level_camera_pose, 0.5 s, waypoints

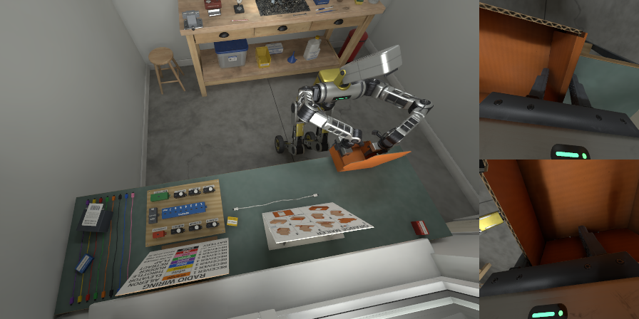R 604 1049 500, -5 100 0, 18 1 -98, 69. L 824 1048 493, 3 100 0, 99 -3 15, 37. Base. Camera 1941, 0 92 40, 100 0 0
R651762375495600500518501402069 L706762373503600500599497515037 B500500500

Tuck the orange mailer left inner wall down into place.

R646762374494600500515501401069 L710762374505600500599495515034
